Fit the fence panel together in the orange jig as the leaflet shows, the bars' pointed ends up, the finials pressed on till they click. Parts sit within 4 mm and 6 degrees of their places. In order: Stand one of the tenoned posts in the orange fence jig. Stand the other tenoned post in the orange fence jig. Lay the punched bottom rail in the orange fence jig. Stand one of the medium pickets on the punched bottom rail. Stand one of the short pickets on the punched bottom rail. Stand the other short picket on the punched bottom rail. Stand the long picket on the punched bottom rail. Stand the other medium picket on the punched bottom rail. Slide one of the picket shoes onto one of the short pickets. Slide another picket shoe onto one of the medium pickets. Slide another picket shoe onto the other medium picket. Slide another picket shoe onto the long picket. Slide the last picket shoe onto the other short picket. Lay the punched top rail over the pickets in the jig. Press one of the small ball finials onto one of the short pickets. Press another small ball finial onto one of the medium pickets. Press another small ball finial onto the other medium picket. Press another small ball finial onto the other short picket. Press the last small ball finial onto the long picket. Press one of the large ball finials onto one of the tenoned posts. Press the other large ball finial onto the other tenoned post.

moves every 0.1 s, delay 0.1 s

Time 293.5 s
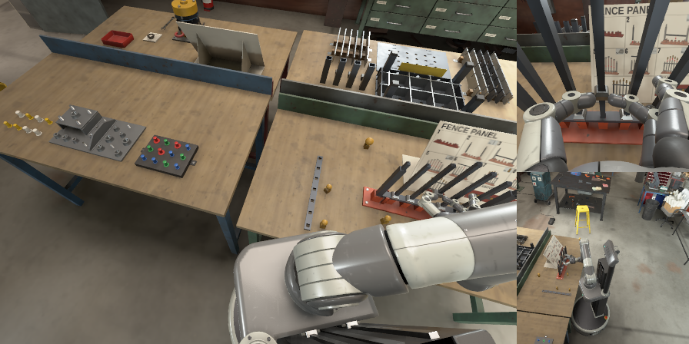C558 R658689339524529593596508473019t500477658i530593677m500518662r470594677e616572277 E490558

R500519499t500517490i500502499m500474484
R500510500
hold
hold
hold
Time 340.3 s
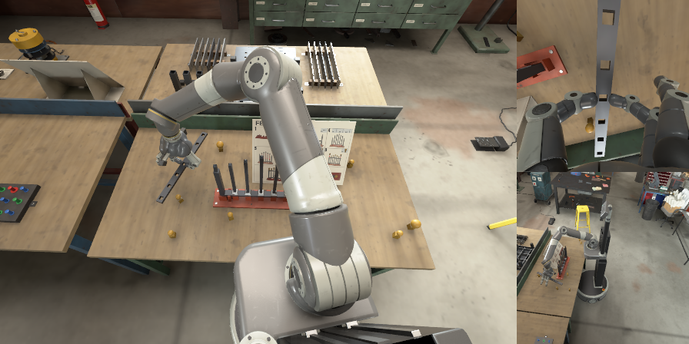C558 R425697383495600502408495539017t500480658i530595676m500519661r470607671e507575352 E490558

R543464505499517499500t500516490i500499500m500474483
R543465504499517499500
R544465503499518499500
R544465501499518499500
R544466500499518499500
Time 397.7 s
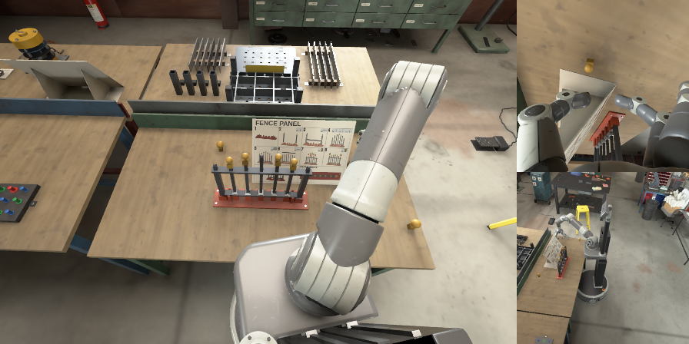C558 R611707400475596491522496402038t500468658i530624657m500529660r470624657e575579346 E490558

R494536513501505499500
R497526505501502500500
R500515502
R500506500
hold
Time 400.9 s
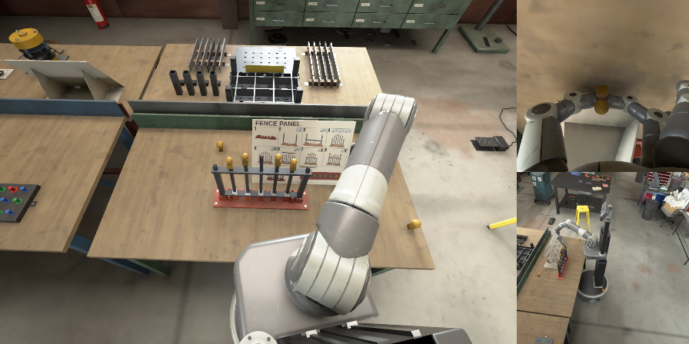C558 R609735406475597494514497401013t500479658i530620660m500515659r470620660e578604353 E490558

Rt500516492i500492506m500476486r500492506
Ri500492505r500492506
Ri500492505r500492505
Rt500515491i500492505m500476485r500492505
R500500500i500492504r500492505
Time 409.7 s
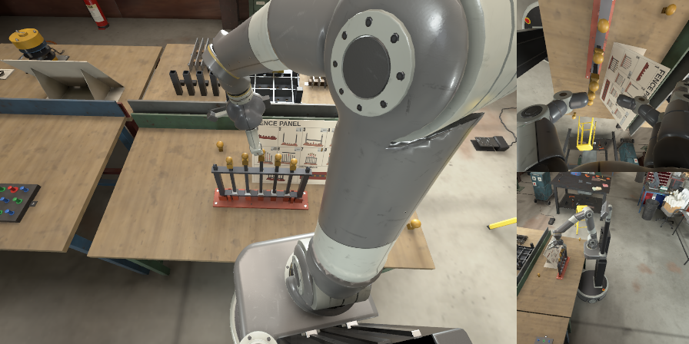C558 R495638368520598507484496599045t500464658i530622659m500533660r470624657e525523288 E490558

R465526536499474502500i500502498
R466534537500475502500
R468537537501476502500
R470540537501476503500
R472541537502478502500
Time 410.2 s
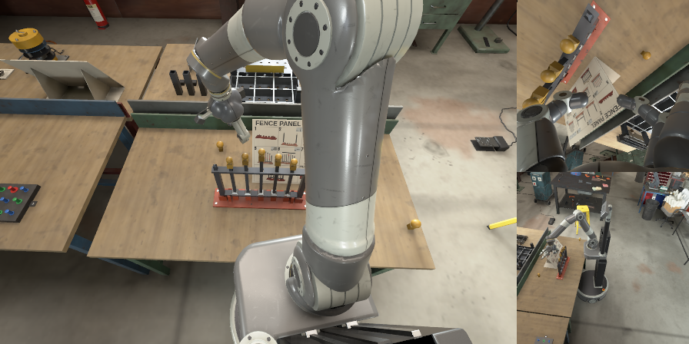C558 R477654388512598512441497580046t500464658i530625657m500533660r470624657e519531310 E490558

R473543536502479502500
R474544536502480502500
R476545536503481501500
R478546535503482501500
R479547534503482501500
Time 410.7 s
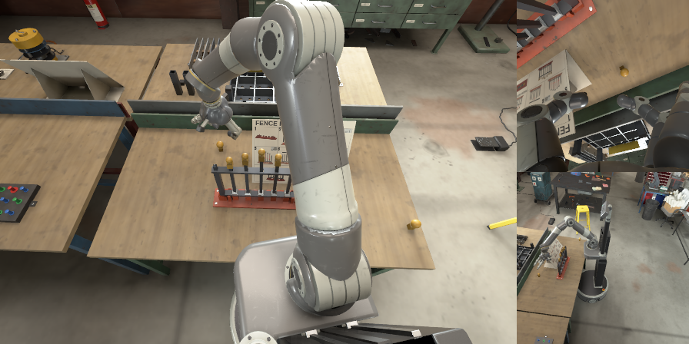C558 R463677408505598517415495552046t500464658i530625657m500533660r470624657e512548334 E490558

R480548534503483500500
R482550534503484500500
R484551532503484500500
R486551530504482500500
R489545524504481500500e498543519
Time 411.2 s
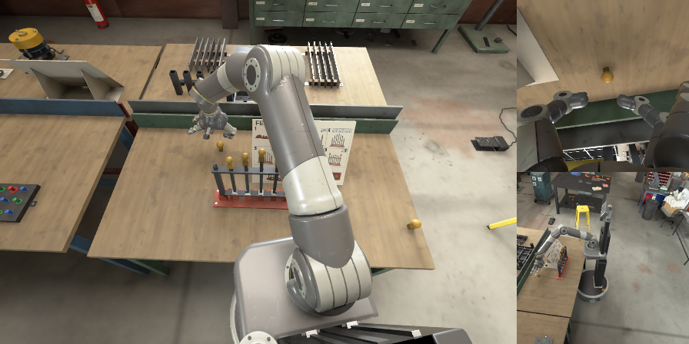C558 R453704426500598521403495523046t500464658i530625657m500533660r470624657e506574351 E490558

R493536515504481499500e502532513
R497524508504484499500
R499514502504488500500
R500507500503493500500
hold
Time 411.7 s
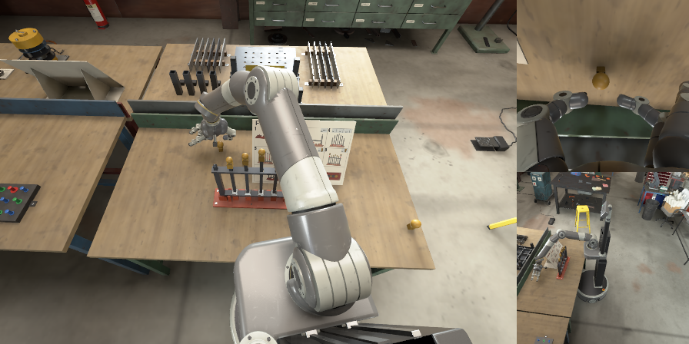C558 R450718432495597526400497494046t500464658i530625657m500533660r470624657e505589358 E490558

hold
hold
R500507500
R501515500
R501521500499499500500
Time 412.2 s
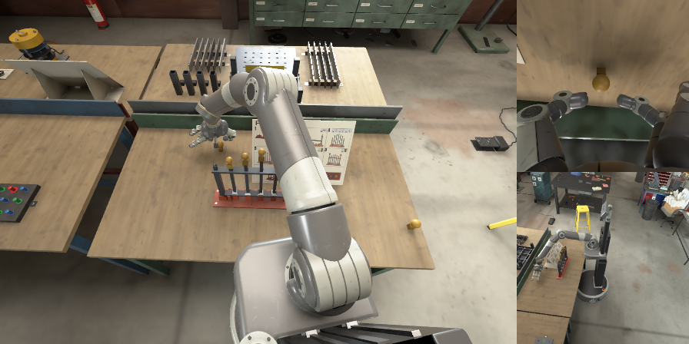C558 R450721432495596526400497493046t500464658i530625657m500533660r470624657e505590358 E490558

R501522500
R501524500
R500523500500499501500
R501520500
R501515500
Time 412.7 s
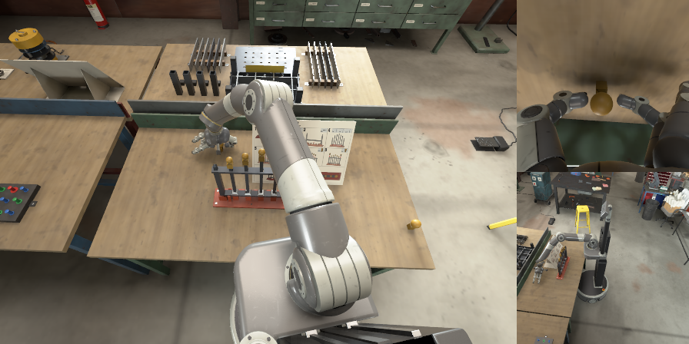C558 R450734432494597525400496491046t500464658i530625657m500533660r470624657e504600360 E490558

R500508500
hold
R500499500
hold
Rt500503500m500496500
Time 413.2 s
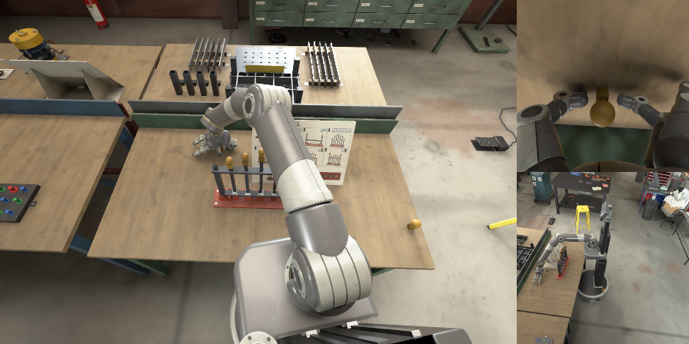C558 R450736432494597525400496491046t500464658i530625657m500533660r470624657e503603361 E490558

Rm500495500
Rt500503500m500495500
Rt500506500m500495500
Rm500495500
Rt500505500m500495500
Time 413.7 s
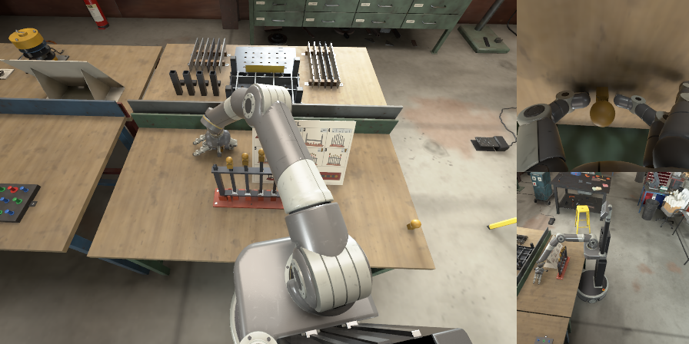C558 R450736432494597525400496491035t500469658i530625657m500527660r470624657e503603361 E490558

Rm500495500
Rt500503500m500495500
Rt500503500m500495500
Rt500504500m500495500
Rt500504500m500495500
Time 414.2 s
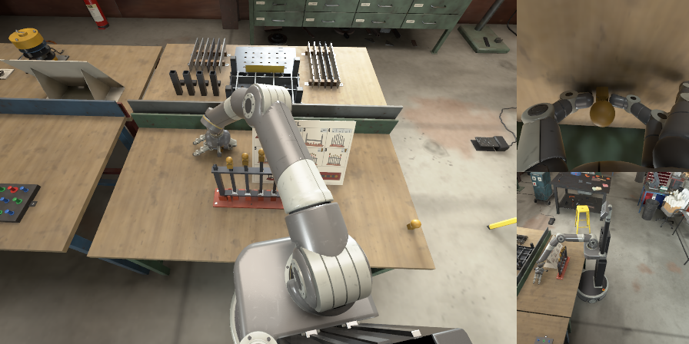C558 R450736432494597525400496491023t500473658i530625657m500520660r470624657e503603361 E490558

Rt500504500m500495500
Rt500504500m500500499
Rt500500499m500499499
Rt500505497i500497503m500490495r500497503
Rt500510494i500493506m500480489r500494505
Rt500515491i500493506m500475484r500493506
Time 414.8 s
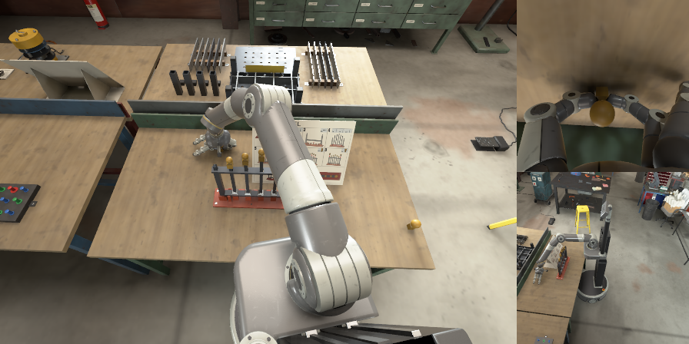C558 R450736432494597525400496491017t500477658i530624657m500517660r470624657e503603361 E490558

Ri500492506m500477486r500492506
Rt500516492i500492506m500476486r500492506
Ri500492506r500492506
Ri500492505r500492505
R500498500t500515492i500492505m500476485r500492505
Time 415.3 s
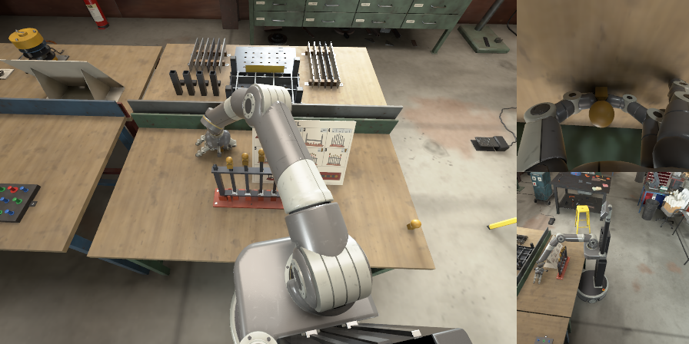C558 R450737432494597525400496491013t500478657i530613667m500515660r470613666e503603361 E490558

R500492500i500492505r500492505
R501484500i500492505r500492505
R501477497500506500500i500493504r500492504
R501471493500513499500
R501460485500518499500r500495502
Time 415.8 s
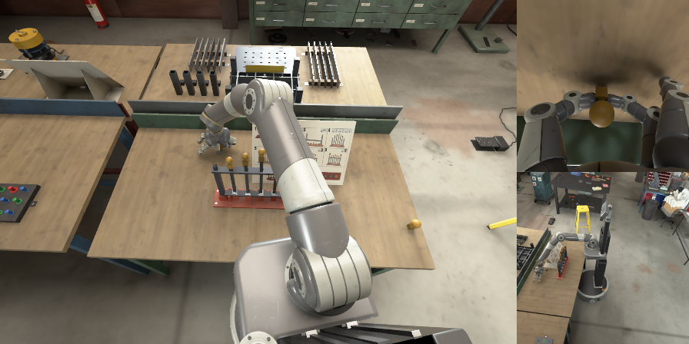C558 R451731432494597525400496495013t500478657i530601674m500515660r470601674e503597360 E490558

R502450476500521500500i500498501r500496502
R504444469500522500500
R506445465499522499500e497448472
R505447462499523499500
R506449460499524499500
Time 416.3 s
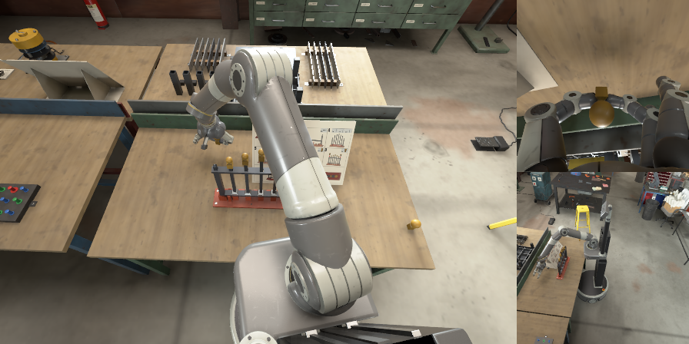C558 R452704419504596526406495532013t500478657i530598675m500515660r470595676e499571348 E490558

R506450457499526499500
R506452455498527499500
R506455454498528499500
R506458454499528499500
R506462454499528499500
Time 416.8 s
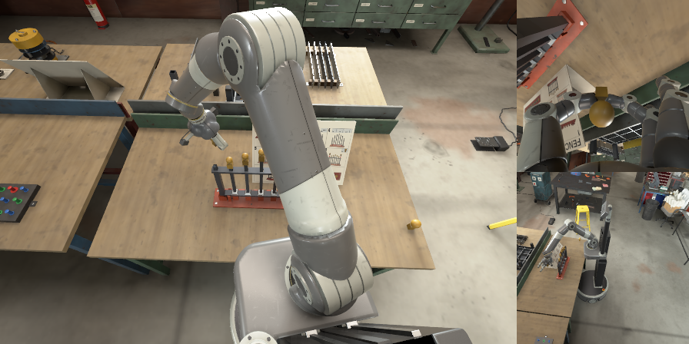C558 R456678395516597521432495573013t500478657i530598675m500515660r470594677e499547327 E490558

R507467454498528499500
R507475456498528499500
R506482458499527499500
R504491468499524499500
R503499479498520499500
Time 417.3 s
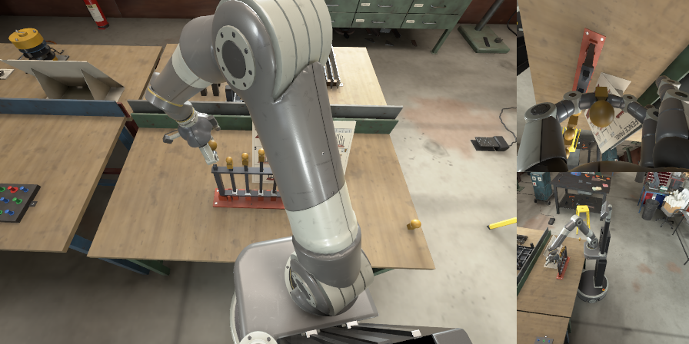C558 R460662370524597510478495597013t500478657i530598675m500515660r470594677e501535311 E490558

R502504490498515499500
R501504497499510500500
R500502499500505500500
hold
hold
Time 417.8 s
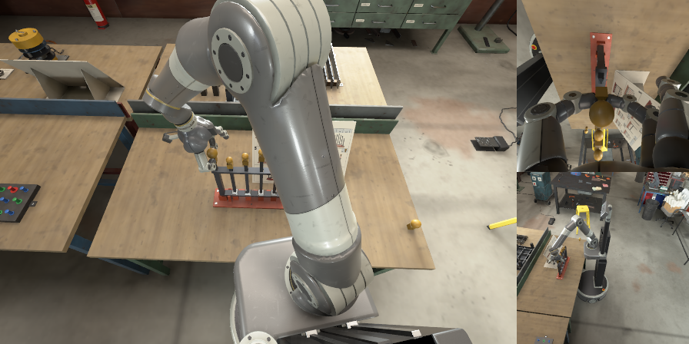C558 R461663365526597503503497600013t500478657i530598675m500515660r470594677e500535310 E490558

hold
R499505500
R498511500500501500500
R498514500501501500500
R499513500
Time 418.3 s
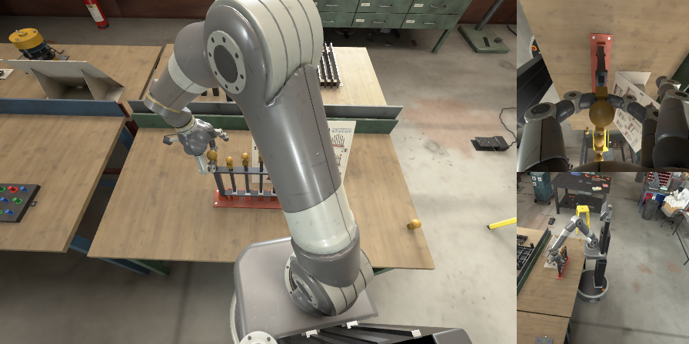C558 R460667365526597502504496600013t500478657i530598675m500515660r470594677e499537311 E490558

R500512499
R500511499
R500510500e500504507
R500508500
hold
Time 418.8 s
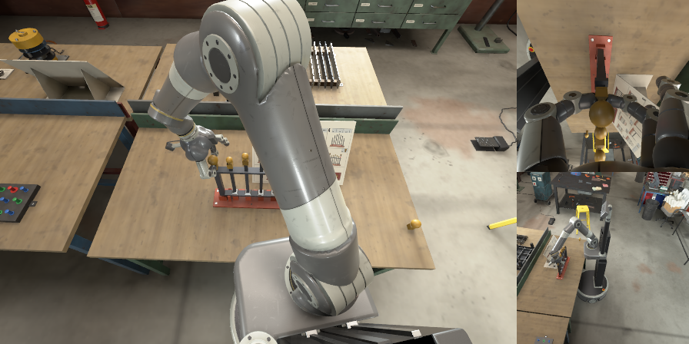C558 R460673365526597503504496600013t500478657i530598675m500515659r470594677e497539314 E490558

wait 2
Rt500508496m500485493
Rt500501500m500498500
Rt500499500m500501500
R500501500t500498500m500502500
R500500500t500496500m500503500
Rt500493500i500506497m500508500r500507497
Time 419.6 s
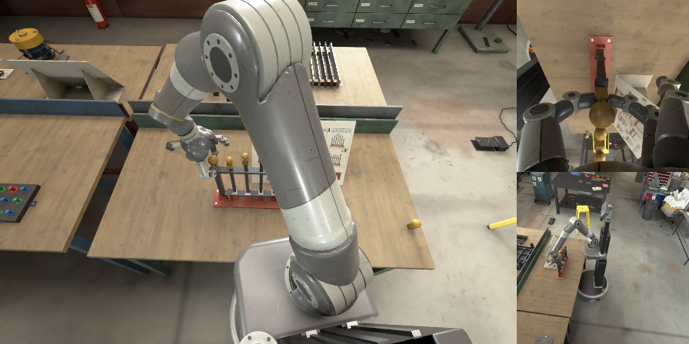C558 R460673365526597503504496600017t500477657i530598675m500517660r470594677e497539315 E490558

R500499500t500484502i500515491m500518500r500517491
Rt500489501i500520487m500515500r500523486
Rt500494500i500518487m500509500r500520487
Ri500512491r500514490
R500499500i500507494r500508493
